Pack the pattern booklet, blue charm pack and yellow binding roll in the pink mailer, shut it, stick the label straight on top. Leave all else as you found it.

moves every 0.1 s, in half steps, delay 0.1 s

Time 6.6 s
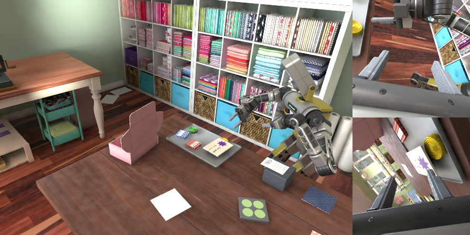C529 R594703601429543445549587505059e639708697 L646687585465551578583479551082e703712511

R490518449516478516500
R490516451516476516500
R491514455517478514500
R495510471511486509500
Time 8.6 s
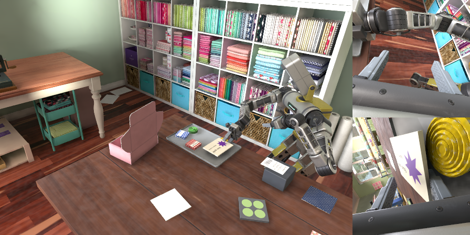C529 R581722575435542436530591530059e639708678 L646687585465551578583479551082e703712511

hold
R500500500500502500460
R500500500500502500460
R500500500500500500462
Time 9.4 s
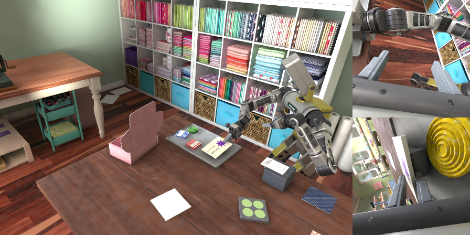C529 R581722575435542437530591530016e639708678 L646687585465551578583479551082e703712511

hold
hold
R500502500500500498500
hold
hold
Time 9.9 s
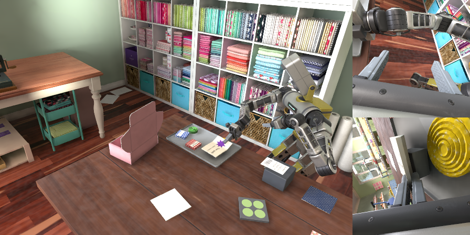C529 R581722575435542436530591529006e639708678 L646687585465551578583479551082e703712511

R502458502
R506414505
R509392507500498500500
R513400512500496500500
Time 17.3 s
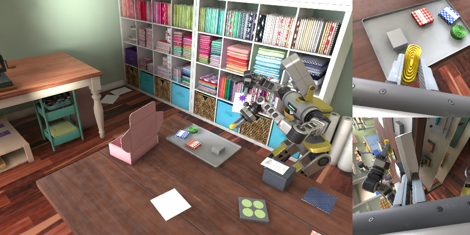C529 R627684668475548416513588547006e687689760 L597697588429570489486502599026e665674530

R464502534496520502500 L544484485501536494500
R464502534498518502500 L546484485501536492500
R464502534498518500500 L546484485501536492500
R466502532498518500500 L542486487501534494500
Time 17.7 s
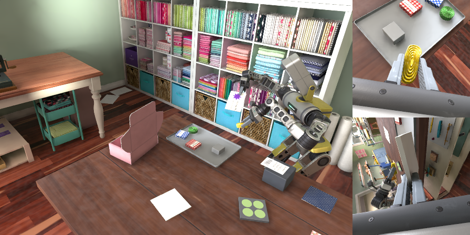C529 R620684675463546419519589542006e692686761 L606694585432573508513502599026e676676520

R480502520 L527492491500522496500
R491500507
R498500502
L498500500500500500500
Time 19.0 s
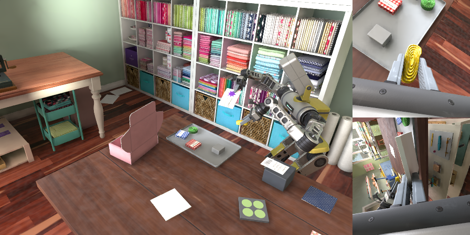C529 R613684687452546425525589538006e696686763 L604692591438575523536501593026e671677517

B527499448
B530499442
R500502500500502500500 B533498436
R502502502 L500500502 B535497430
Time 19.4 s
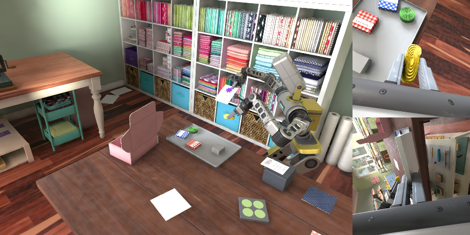C529 R611684705440545434530589534006e705685766 L586692611443575533551501586026e643677527

B538497426
L500500502 B540497423
B541497420
B541497417
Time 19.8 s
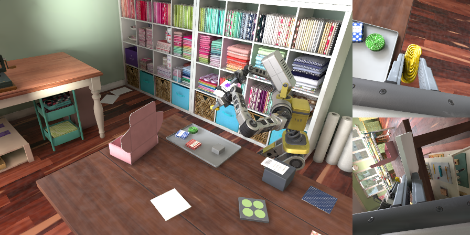C529 R613684729427546450537589526006e719685767 L568692643452575545569501573026e605677548

B542497416
B543497417
B542497418
B541497419
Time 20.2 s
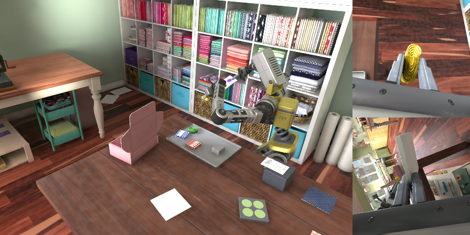C529 R622684755416546469543589516006e734685765 L557692683465575555585501553026e569677581

B540497421
B538497425
B536497430
B533498435
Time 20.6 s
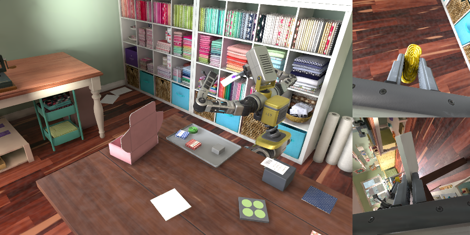C529 R636684776412546489545589505006e747685761 L556692721478575562595501532026e544677620

B531498440
B527499446
B524499454
R498498498 B520499462
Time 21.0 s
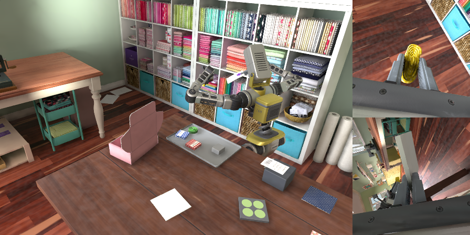C529 R649685790411545505545589497006e756685755 L561692750489575565599501515026e531677654

L498500498 B516500469
B511500477
B507500486
R498500500 L500498498
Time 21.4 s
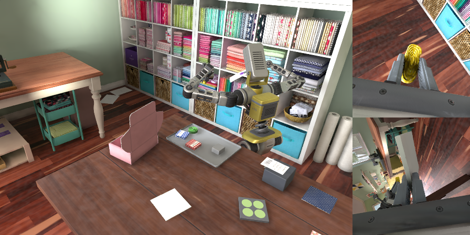C529 R656684795412546512545589494006e760685751 L565692763495575566600501507026e527677672

B502500500
B504500504
B508500506
R500500502500498500500 B512500509
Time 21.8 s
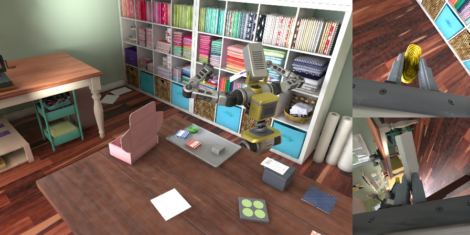C529 R655684796412545512545589494006e760685752 L564692764495575566600501507026e526677674

B516500511
B519500514
B522500516
B525501518
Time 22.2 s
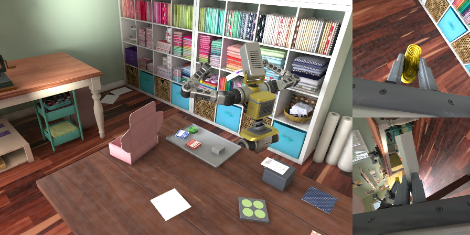C529 R647684803411546508545589496006e754686762 L557692767492575566599501511026e523677675

B529501521
L498500500 B532501524
B535501526
B538501528
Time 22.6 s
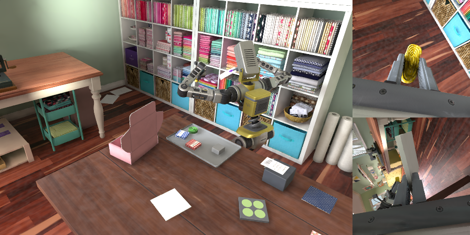C529 R632684813411546502546589499006e743686778 L545692771488575565599501517026e518677678

R498500500 B541501530
L498502500 B543501532
B546501534
B549502537
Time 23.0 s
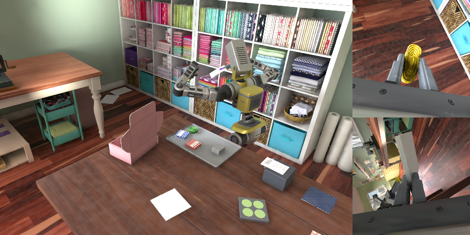C529 R611684826411546494545589503006e724686801 L528692776482575563597501526026e509677680

L500500500 B552502539
B555502540
B557502542
B559502544
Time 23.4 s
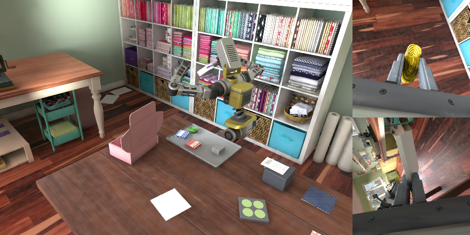C529 R582684840412546484545589508006e698686827 L505692780475575561593501537026e498677683

B561503546
B563503547
B565503548
B567503550
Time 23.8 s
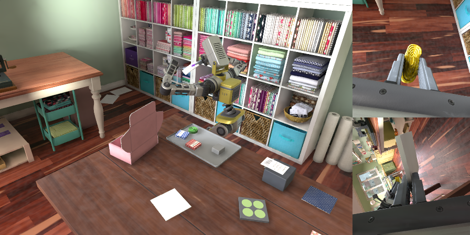C529 R545684851416546472543589514006e663686854 L478692781467575557587501550026e485677684

B569503551
B571503552
B572503553
B573504554
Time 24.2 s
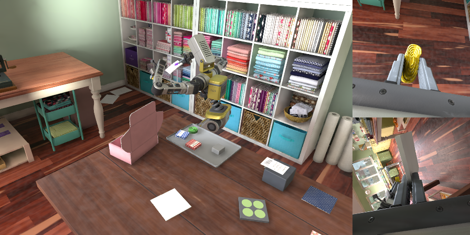C529 R504684858421546459540589521006e620686879 L448692778458575551578501563026e470677683

B574504555
B575504556
B576504556
B576504556
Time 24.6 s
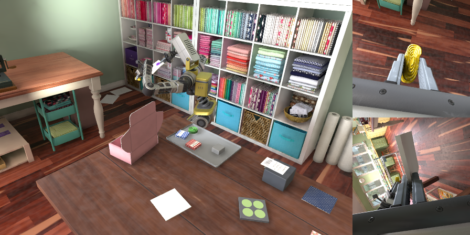C529 R459684857429546447536589527006e570686898 L417692770450575543567501575026e454677680

B577504557
B577504558
B577504558
R500500498 B577504557
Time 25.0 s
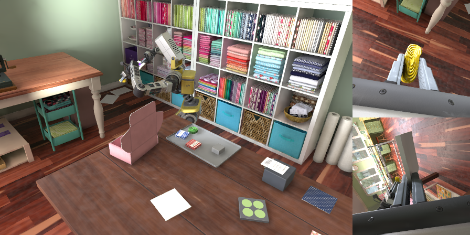C529 R412684849439546435531589533006e516686908 L386692756444575534553501585026e439677674

B577504557
B577504557
B577504557
B576504557
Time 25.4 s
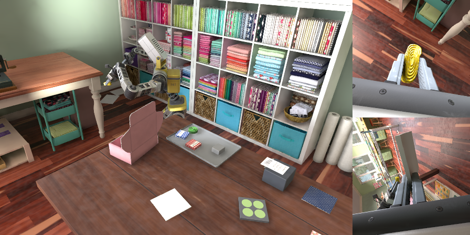C529 R368684833451546426525589538006e460686909 L358692737439575524537501593026e424677665

B575504556
B575504555
B574504554
B572503554
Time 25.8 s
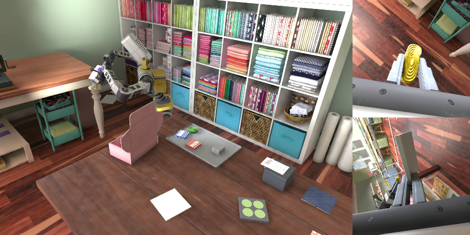C529 R329684811464546419518589542006e406686901 L335692714435575513521501598026e412677654

B570503553
B569503551
B568503550
B566503549
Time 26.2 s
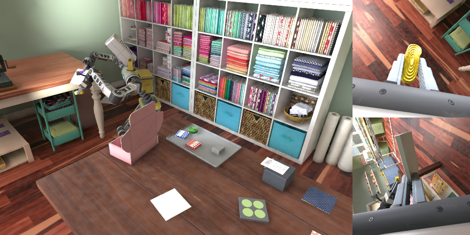C529 R295684784477546414512589544006e357686885 L317692689434575503506501600026e402677642

B564503548
B562503546
B560502544
B558502543
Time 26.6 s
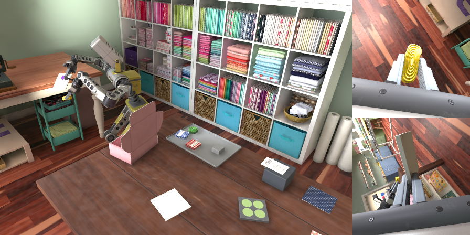C529 R269684755490546412505589545006e315686863 L304692665434575494492501600026e395677630

B556502541
B553502539
B550502537
B548502536
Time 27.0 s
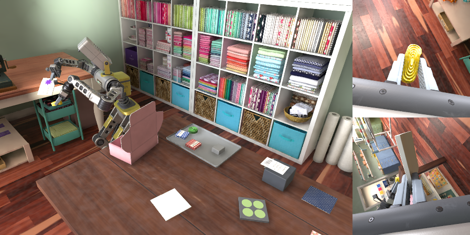C529 R250684728501546411500589546006e282686841 L295692642436575486480501598026e390677619

B545501534
B542501531
B539501529
B536501527
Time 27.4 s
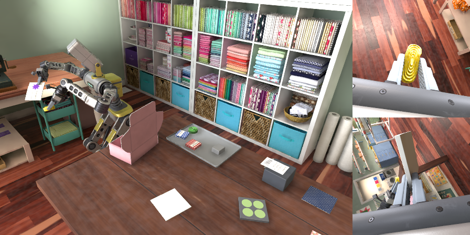C529 R237684705509546411495589545006e257686819 L291692624437575480470501595026e387677609

L500500500 B533501524
R500500502 B530500522
B527500520
B523500517
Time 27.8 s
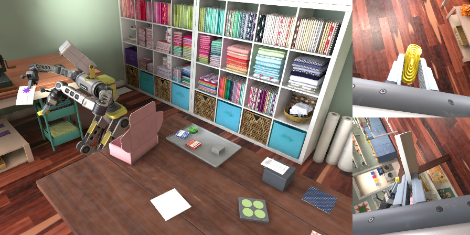C529 R229684687516546412492589545006e241686801 L288692610439575475463501593026e385677602

R500498502 L500500502 B520501514
B516501512
B513500510
B510500508
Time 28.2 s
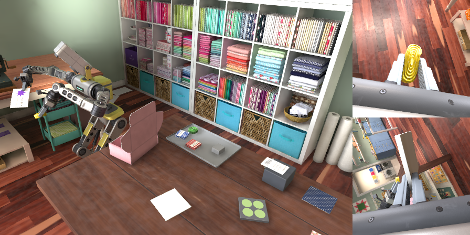C529 R225684676519546413490589545006e231686790 L287692602440575473459501591026e385677597

B506500505
B503500502
L500498500 B502500503
B503500508
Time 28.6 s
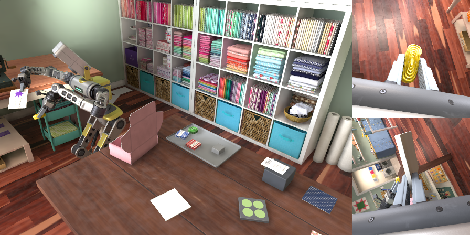C529 R224684673520546413489589544006e228686786 L287692600440575472458501591026e385677596

B506500515
B509500522
R500502498 B511500529
B514500535
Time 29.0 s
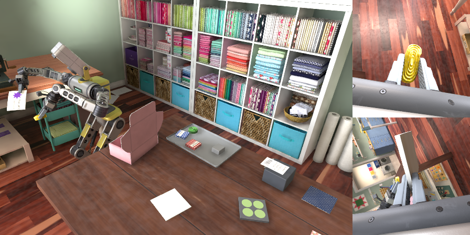C529 R225684665525545414487589544006e224686780 L291692595442575469454501589026e388677596

L502500500 B516501542
R500500498 B519501548
L502500498 B521501553
B523501558
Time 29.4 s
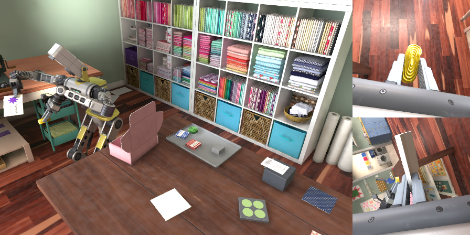C529 R228684645536546418482589542006e212686760 L303692584446575461442501582026e398677598

B525501564
L502500500 B526502568
R500500498 B528502572
B529502575
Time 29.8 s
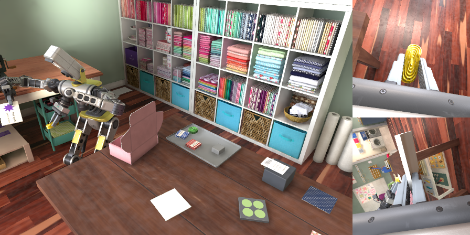C529 R237684616551546427474589537006e200686727 L323692571455575452428501569026e413677603

B530502579
B531503581
B533503583
B533502584
